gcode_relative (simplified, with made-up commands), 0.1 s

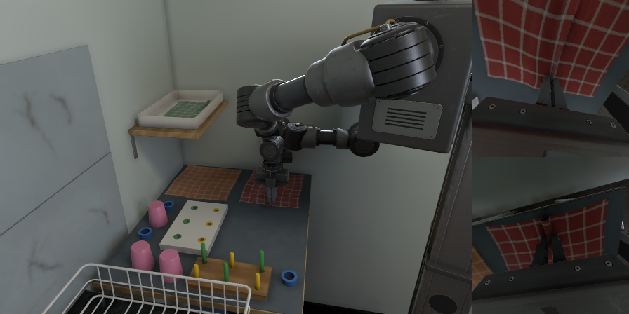R 493 -225 854, 2 -5 -100, -95 -30 0, 9. L 438 -50 854, 0 0 -100, -95 -31 0, 5. Base. Camera -3 888 1531, 48 -76 -44, -86 -52 -3

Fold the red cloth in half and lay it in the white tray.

T1 G91 G1 X0.0 Y0.0 Z0.0 A0.0 B0.0 C0.0 S5.7
T2 G91 G1 X0.0 Y0.0 Z0.0 A0.0 B0.0 C0.0 S7.5
